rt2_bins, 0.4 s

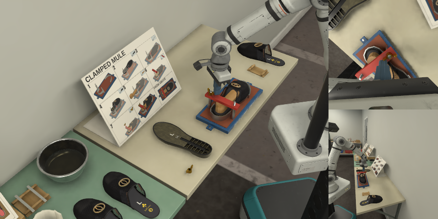R 199 430 120, 0 -1 -100, 99 16 0, 0. Base. Camera -956 851 1156, 72 -13 -68, -18 -98 0

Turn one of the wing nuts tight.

0 129 124 133 128 128 128 254 128 128 128
